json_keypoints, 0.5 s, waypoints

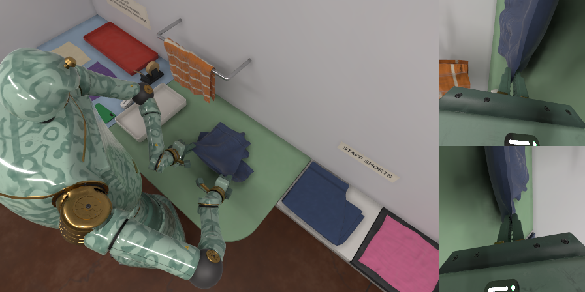R 474 -139 99, 66 51 -55, 45 32 84, 4. L 390 70 102, 76 34 -55, -50 -22 -84, 8. Base. Camera 250 -526 1129, 21 46 -86, 90 -43 -1
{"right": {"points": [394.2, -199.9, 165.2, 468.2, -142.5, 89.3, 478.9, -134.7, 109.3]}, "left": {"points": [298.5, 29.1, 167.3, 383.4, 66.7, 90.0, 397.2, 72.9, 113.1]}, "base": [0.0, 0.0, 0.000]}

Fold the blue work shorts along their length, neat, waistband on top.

{"right": {"points": [349.5, -209.5, 152.2, 406.3, -168.5, 54.3, 419.0, -160.0, 67.2]}, "left": {"points": [258.9, 11.5, 154.6, 321.4, 39.8, 55.5, 338.4, 47.2, 71.2]}}
